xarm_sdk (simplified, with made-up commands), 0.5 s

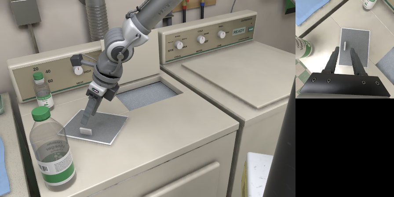R 221 576 77, 2 47 -88, 100 -3 0, 36. Camera -312 225 494, 81 27 -52, 29 -96 -5
arm.set_servo_cartesian([221.0, 576.4, 77.1, 179.8, -28.3, 88.6])
arm.set_gripper_position(383)

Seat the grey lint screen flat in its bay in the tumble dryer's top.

arm.set_servo_cartesian([223.2, 597.0, 25.7, 179.7, -29.6, 88.4])
